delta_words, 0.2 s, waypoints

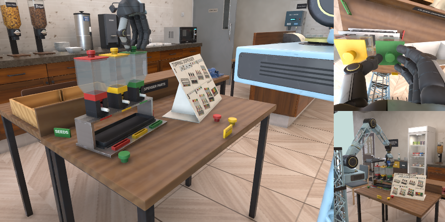R -137 62 1006, 1 100 4, 53 -4 84, 39, tips 0 -30 175, 30 27 177, 0 32 178, -30 27 178. Base. Camera 409, 0 33 95, 100 1 0

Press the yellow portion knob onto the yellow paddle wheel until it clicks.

R up 6 close 1t500498501i500503501m500499500r500504501 B500500500
